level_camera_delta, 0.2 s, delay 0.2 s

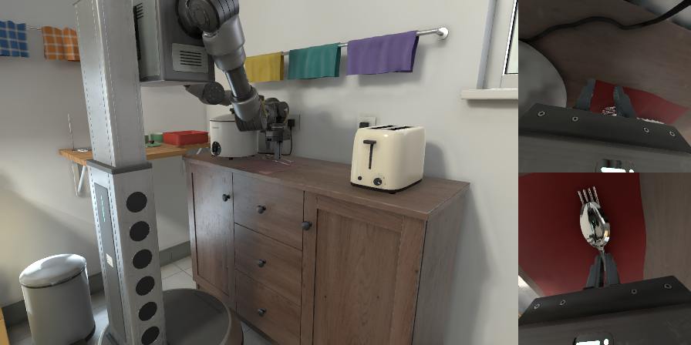R 85 246 1385, 0 100 0, 74 0 67, 6. L 61 227 1531, 0 100 0, 76 0 -65, 35. Base. Camera 1080, 0 23 97, 100 1 0

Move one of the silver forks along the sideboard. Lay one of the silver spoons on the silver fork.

R500506500500500501494 L500500500
